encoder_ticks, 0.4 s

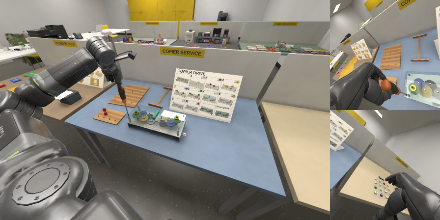R joints -30 63 45 131 58 -53 22, 405 -411 223, 42 2 -91, 91 5 42, 96, tips 15 -12 123, 21 106 124, 4 106 125, -13 107 122, -28 104 102. L joints 81 93 -58 107 63 -94 63, 378 569 288, 1 0 -100, -58 -81 0, 12, tips 16 -26 124, 16 -61 125, 7 -45 62, -11 -43 56, -22 -42 51. Torso joints 290. Base. Head 37 38. Camera 79 52 590, 60 47 -64, 60 -80 -2
1708,2764,2564,3541,2705,1441,2298,96,15,-12,123,21,106,124,4,106,125,-13,107,122,-28,104,102,2968,3102,1392,3265,2759,978,2762,12,16,-26,124,16,-61,125,7,-45,62,-11,-43,56,-22,-42,51,290,0,0,2048,2469,2480

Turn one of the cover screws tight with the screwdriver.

1709,2764,2564,3541,2705,1441,2298,96,15,-12,123,21,106,124,4,106,125,-13,107,122,-28,104,102,3013,3169,1333,3184,3029,1211,2204,0,16,-35,122,17,-54,123,7,-45,62,-11,-43,55,-22,-42,51,289,0,0,2048,2468,2480
